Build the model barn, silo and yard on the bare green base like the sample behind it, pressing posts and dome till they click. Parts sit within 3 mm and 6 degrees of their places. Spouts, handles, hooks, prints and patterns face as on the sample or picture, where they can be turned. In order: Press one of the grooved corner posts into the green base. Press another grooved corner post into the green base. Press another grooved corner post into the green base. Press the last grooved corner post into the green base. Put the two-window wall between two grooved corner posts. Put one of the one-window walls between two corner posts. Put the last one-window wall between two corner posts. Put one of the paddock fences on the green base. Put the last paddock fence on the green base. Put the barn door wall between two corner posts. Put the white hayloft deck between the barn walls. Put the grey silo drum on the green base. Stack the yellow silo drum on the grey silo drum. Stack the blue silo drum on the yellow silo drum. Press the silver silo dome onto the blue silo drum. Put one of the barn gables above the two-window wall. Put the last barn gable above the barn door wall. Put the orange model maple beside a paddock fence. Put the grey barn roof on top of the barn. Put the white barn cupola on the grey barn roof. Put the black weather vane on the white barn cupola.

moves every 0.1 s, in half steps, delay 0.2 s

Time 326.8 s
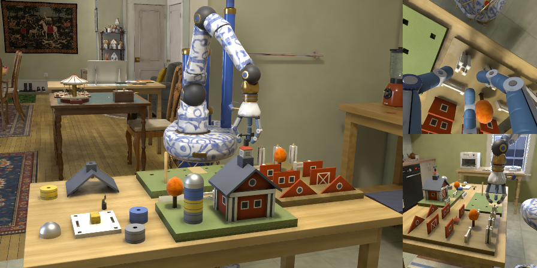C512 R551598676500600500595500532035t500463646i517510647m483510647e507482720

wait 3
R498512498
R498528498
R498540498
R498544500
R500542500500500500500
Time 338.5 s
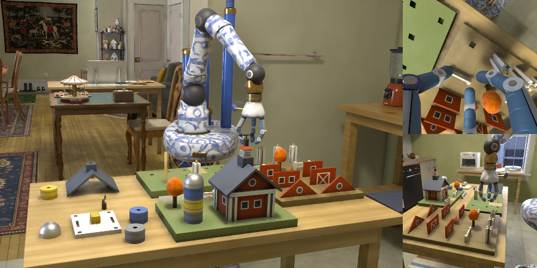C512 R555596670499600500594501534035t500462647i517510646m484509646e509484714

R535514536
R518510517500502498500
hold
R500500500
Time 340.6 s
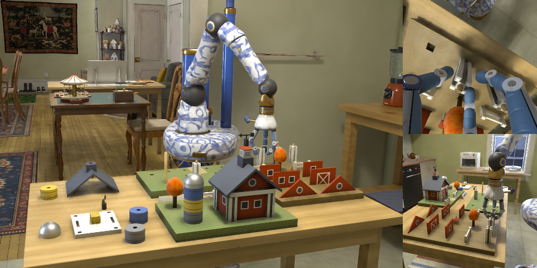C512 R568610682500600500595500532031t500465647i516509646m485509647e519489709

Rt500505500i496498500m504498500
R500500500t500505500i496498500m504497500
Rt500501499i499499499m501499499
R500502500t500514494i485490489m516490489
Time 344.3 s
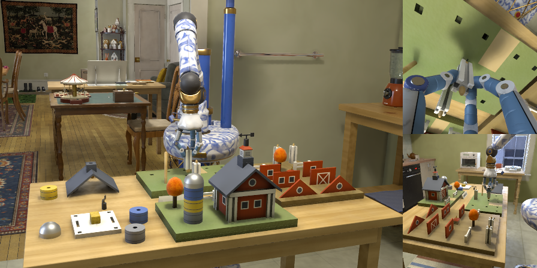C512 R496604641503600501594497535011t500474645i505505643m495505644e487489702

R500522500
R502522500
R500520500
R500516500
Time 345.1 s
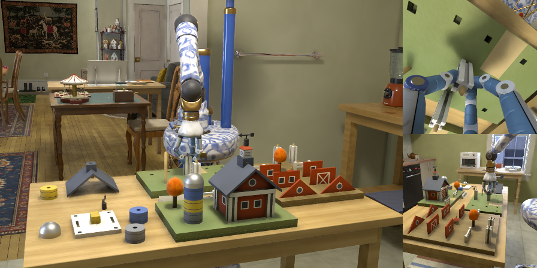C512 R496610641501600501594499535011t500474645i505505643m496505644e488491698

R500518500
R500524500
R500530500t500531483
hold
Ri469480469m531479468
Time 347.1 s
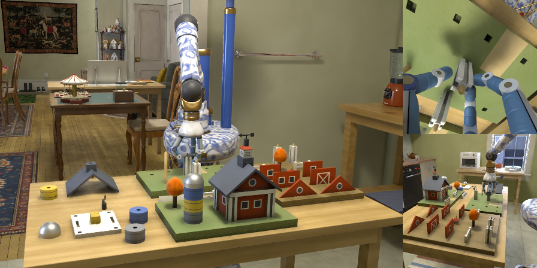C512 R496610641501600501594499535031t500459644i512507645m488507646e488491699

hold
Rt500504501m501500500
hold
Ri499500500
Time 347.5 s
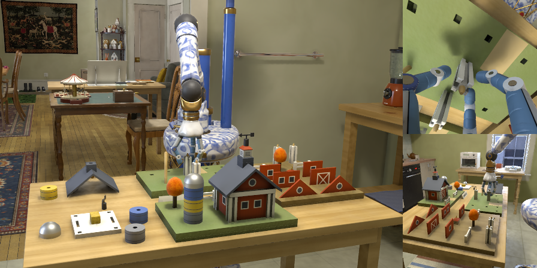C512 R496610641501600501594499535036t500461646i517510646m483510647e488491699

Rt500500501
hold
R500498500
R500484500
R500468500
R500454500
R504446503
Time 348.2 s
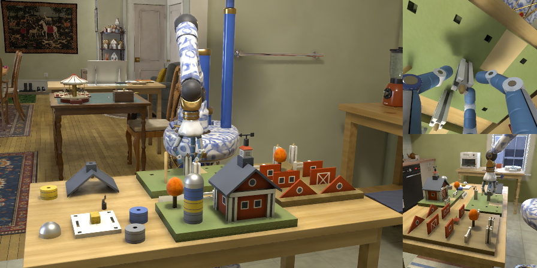C512 R496609641501600501594499535035t500462647i516509646m483510647e488491699

R526450514
R552462530
R577480542
R588492547502502500500
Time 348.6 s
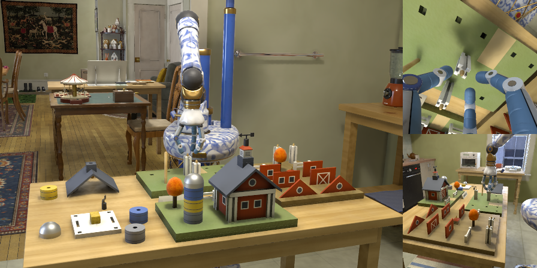C512 R498599642501600500594499535035t500462647i516509646m483510647e490487706

R594500550
R596500550
R593500552
R594500550
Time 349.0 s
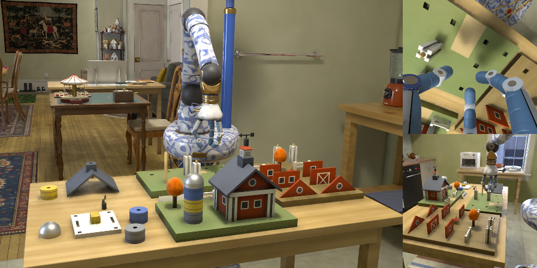C512 R513596650500600501594499534035t500462647i516509646m483510647e496484712

R594500550
R594500550
R593500552500502500500
R594500550
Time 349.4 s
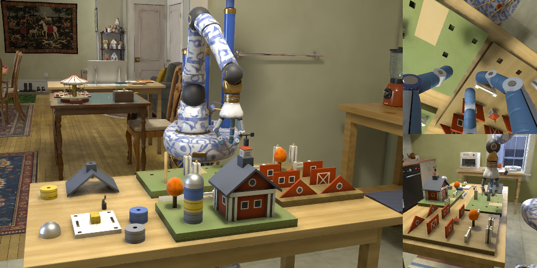C512 R535596661500600501594500534035t500462647i516509646m483510647e501483715

R596500550
R594500550
R593500552
R594500550
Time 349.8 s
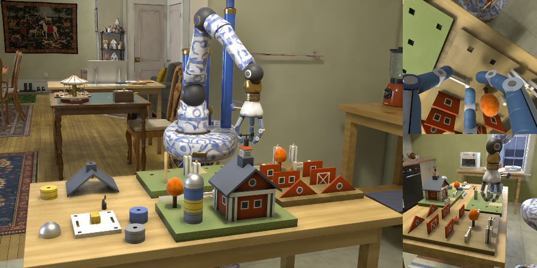C512 R554596672499600500594501533035t500462647i516509646m483510647e508484715

R592500550
R586502547
R567508538
R545514525
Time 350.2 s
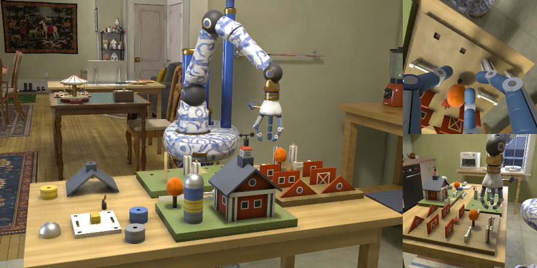C512 R574596682499600500594501533035t500462647i516509646m483510647e516487713

R521510511500502500500
R506504503
R500500500500500498500
hold
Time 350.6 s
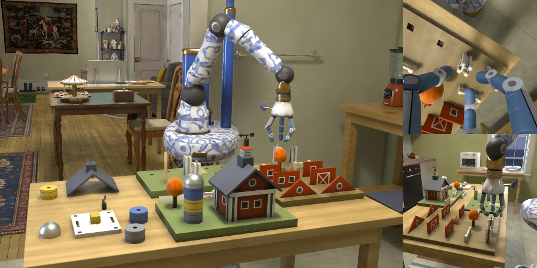C512 R584598688499600500595501533035t500462647i516509646m483510647e523489711

hold
R500512500
R502526502
R502540502
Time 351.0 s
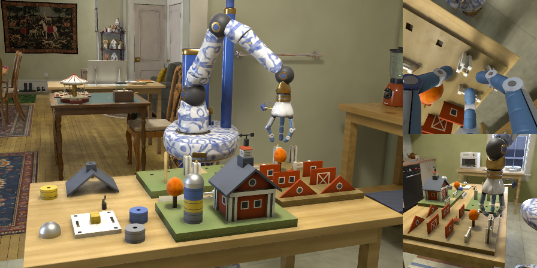C512 R584598688500600500595500533035t500462647i516509646m483510647e522489711

R500544500
R498542500
R500534500
R500520502
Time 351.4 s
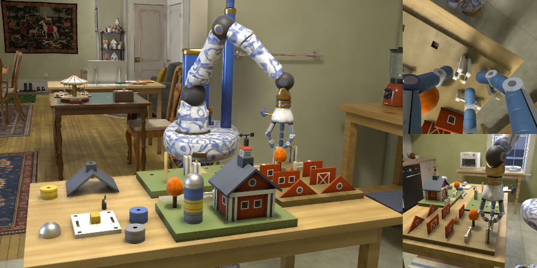C512 R585606688500600500595500533035t500462647i516509646m483510647e526492708

R500508500
hold
hold
Rt500503500i498499500m502498500
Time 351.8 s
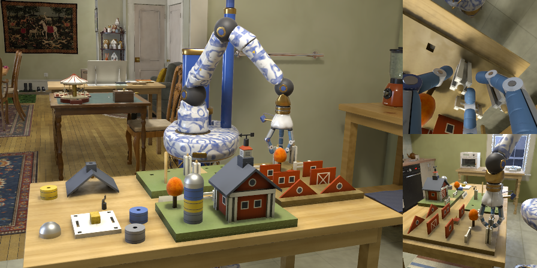C512 R585611688500600500595500533035t500462647i516509646m483510647e528494706

Rt500505500i496498500m504497500
Rt500505500i496498500m504497500
Rt500505500i496498500m505498500
Rt500505500i496498500m505498500
Rt500506500i496497500m505497500
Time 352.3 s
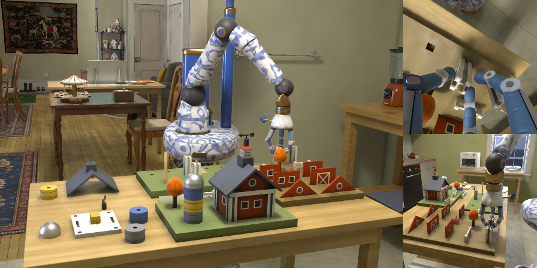C512 R585611688500600500595500533027t500467647i513508646m486508647e528494706

Rt500503500i496497500m505497500
Rt500500499i495497500m500499500
Rt500500499i495497499
Ri494496499m499500499
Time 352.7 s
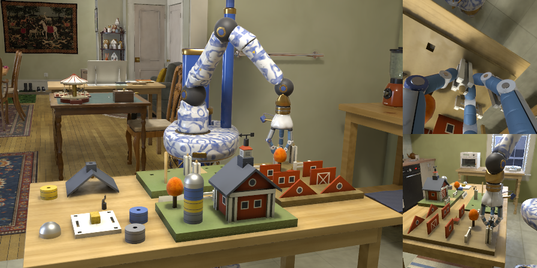C512 R585611688500600500595500533019t500471647i510506647m491506648e528494706

Rt500515495i485490489m518490489
Rt500528488i472483475m531482475
Rt500537480i465478460m538478461
R500500500i466479462m536479463
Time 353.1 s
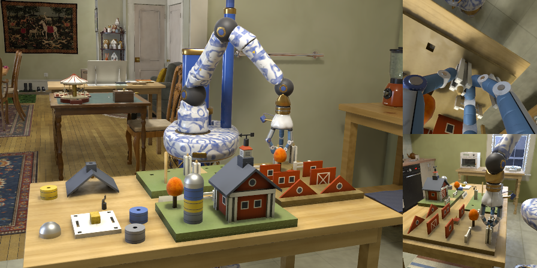C512 R585611688500600500595500533014t500470647i505505647m492504646e528494706

Rt500534481
R500498500
R500492500
R500478500
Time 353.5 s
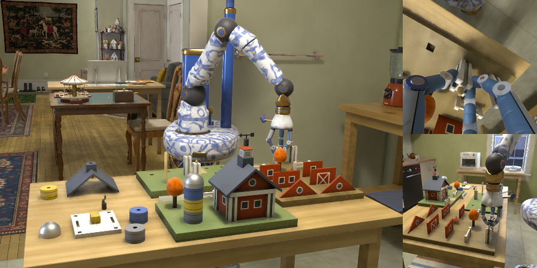C512 R585611688500600500595500533010t500473646i504504646m495503645e528494706

R496462497
R483440481
R465424463500498500500
R450420444500496500500
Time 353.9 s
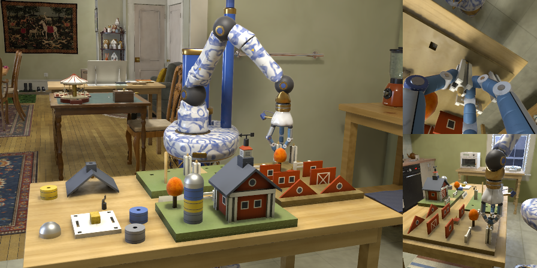C512 R584607688500600500595500533010t500473646i504504646m495503645e526492708

R443426437500496500500
R434450428500496500500
R427476420500496500500
R422504414500496502500
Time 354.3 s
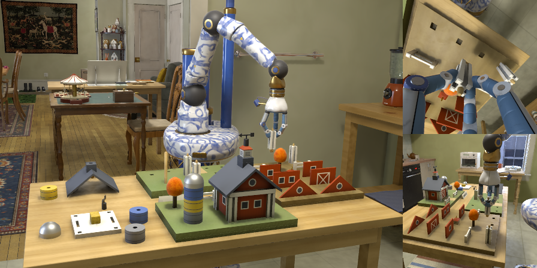C512 R575591678500600500594500534010t500473646i504504646m495503645e515486712

R422522414498496502500
R423530416498496500500
R423530416498496500500
R423530416498496500500
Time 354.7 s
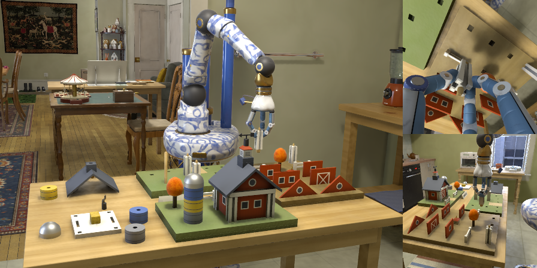C512 R560590661500600500593500537010t500473646i504504646m495503645e509487709

R423530416498496500500
R423530418498496500500
R427530422498496502500
R442530439498496502500
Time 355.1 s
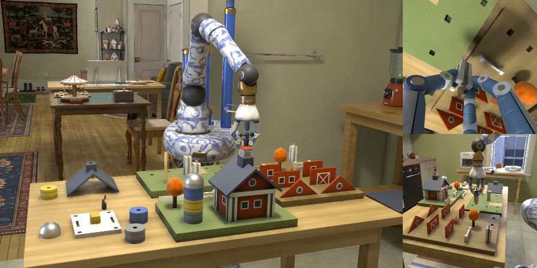C512 R544596643501600500592499540010t500473646i504504646m495503645e503491700

R462528458
R481518479
hold
hold
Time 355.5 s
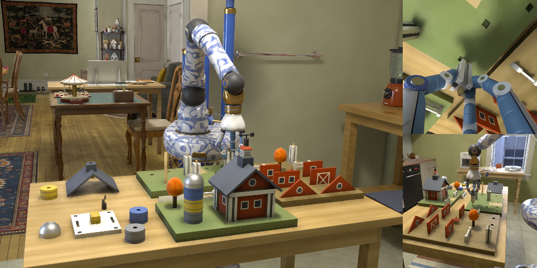C512 R531603630501600500590499543010t500473646i504504646m495503645e499496691

hold
hold
hold
R500508500500498500500
R500518500500496500500
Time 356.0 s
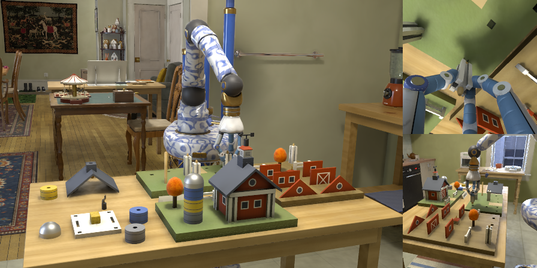C512 R531604629501600499591500543010t500473646i504504646m495503645e499497690

R500522500
R500522502
R500520502
R500516500
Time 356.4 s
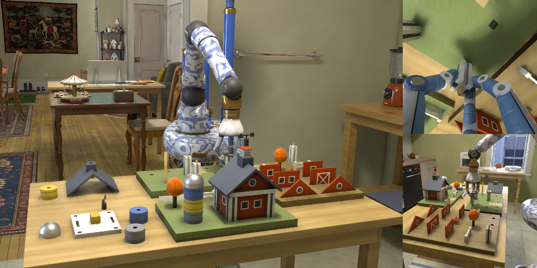C512 R531607629501600499590500544010t500473646i504504646m495503645e499498689

R500510500
hold
hold
R500510500
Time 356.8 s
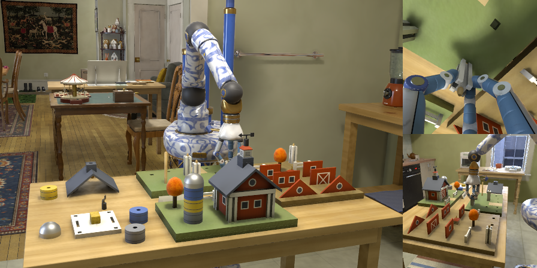C512 R531610629501600499590500544010t500473646i504504646m495503645e499499688

R500516500
R498522502
R500526500m534480464
R500526500
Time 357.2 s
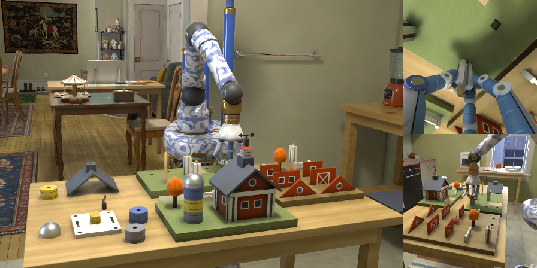C512 R531610629501600498590500544009t500473645i504504645m495503645e500499687

hold
Rm534480465
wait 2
R500516500
R500508500
R500500500
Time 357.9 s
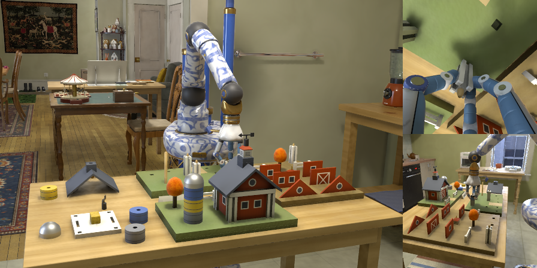C512 R530611629500600498590501544009t500474645i504505645m496503644e500499687

R500494500
R500494500
hold
hold
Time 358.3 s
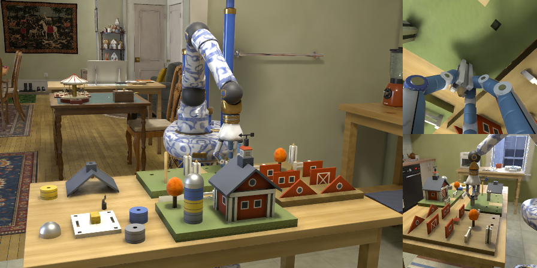C512 R530610629501600499590500544010t500474645i505505645m496503645e499499688

Rt500496499i495495494m505497495
Rt500480499i512504501m489506502
Rt500481498i511505501m488506502
Rt500483499
Rt500501501i507503502
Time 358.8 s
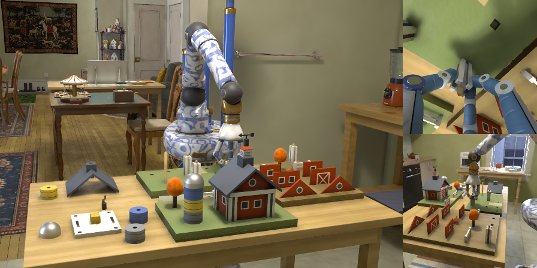C512 R531610629501600499590500544017t500467645i507505645m494504644e499499688

Rt500508502i503501500
Rt500509502i501500500
hold
Rt500502501
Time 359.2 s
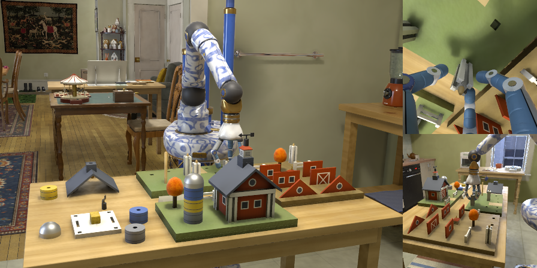C512 R530610629501600499590500544038t500458645i517510647m484509647e499499688

hold
hold
hold
R500484500
R500468500
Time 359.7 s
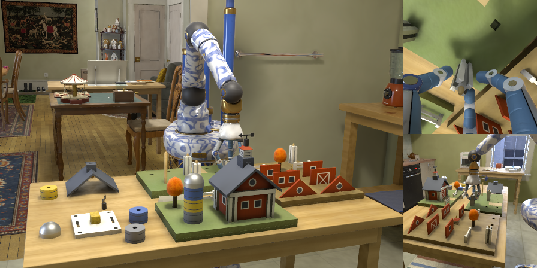C512 R530610629501600499590500544035t500463647i517510646m484509647e499499688

R500454500
R503446505
R525450522
R548458543500502500500
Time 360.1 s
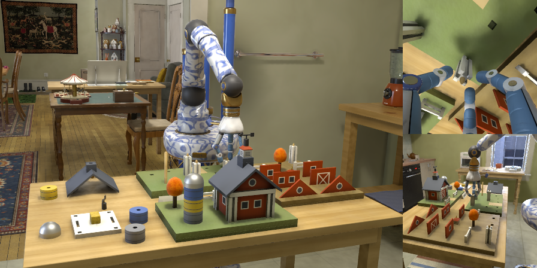C512 R530603630501600499590500544035t500463647i517510646m484509647e499497690

R570474563500504500500
R578488572502504500500
R584494577502504500500
R586496577502504500500
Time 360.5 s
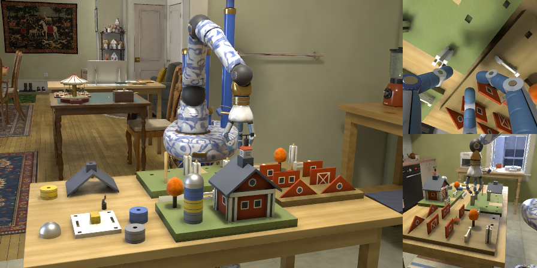C512 R541595639501600498591500542035t500463647i517510646m484509647e502492698

R584496577502504500500
R584496577502504500500
R584496575502504498500
R584496577502504498500
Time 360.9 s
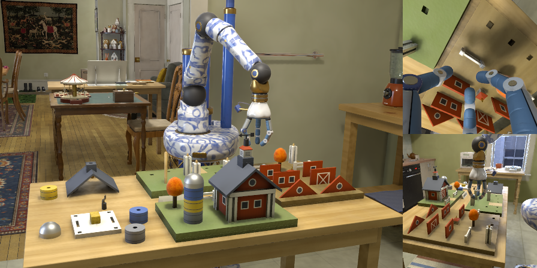C512 R559595655500600499592501540035t500463647i517510646m484509647e509489703

R584498577502504500500
R584500577500504500500
R584504577500504500500
R584506577502504498500
